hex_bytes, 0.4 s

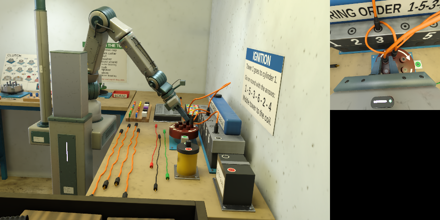R 117 398 1372, 64 77 -1, 0 0 -100, 20. Base. Camera 512, 1 26 97, 100 -4 0

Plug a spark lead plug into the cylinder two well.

7F67F973E800800800D05800800800
